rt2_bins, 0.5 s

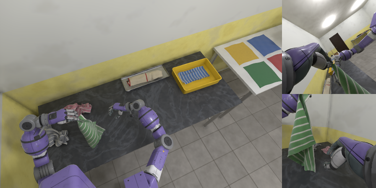R 545 -183 263, -11 55 -83, 73 61 31, 30, tips 15 25 124, 21 69 125, 4 71 125, -13 69 122. L 507 7 488, -6 -67 -74, 6 74 -67, 0, tips 14 -47 123, 21 -53 126, 4 -45 125, -12 -47 121. Base. Camera 94 -214 1308, 45 -19 -87, -38 -92 0

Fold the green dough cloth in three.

0 141 156 139 124 147 163 196 128 131 128 128 125 127 128 125 128 128 128 128 128 128 128 128 128 128 255 128 128 128 128 128 128 128 128 128 128 128 128 128 128 128
